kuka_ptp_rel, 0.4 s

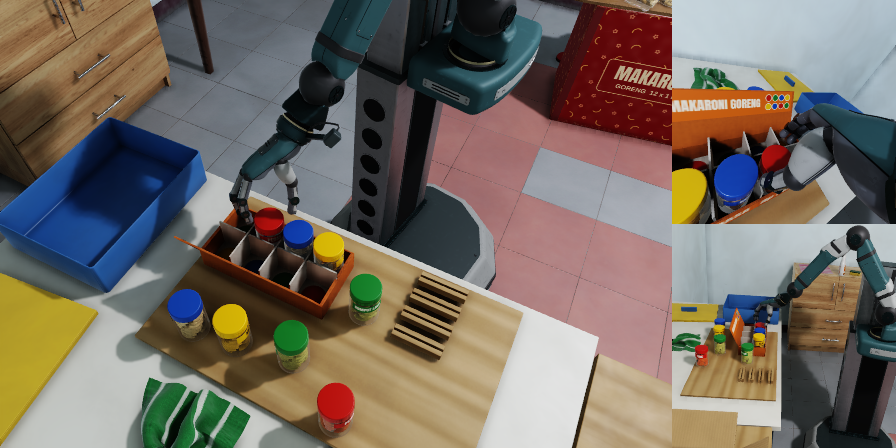R joints 101 27 117 -8 33, -25 -572 902, 28 -26 -92, -60 -80 5, 62, tips 15 9 124, 21 85 125, 4 85 125. Torso joints 578. Base. Camera 429 -975 1632, -37 49 -79, 79 61 0

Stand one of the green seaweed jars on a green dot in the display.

PTP_REL {A1 -5.19, A2 -3.62, A3 -0.57, A4 4.88, A5 -1.31}
GRIP(65.4)
SET_thumb({thumb_x -0.1, thumb_y -2.0, thumb_z 0.0})
SET_index({index_x 0.0, index_y 2.2, index_z 0.0})
SET_middle({middle_x 0.9, middle_y 2.2, middle_z 0.0})
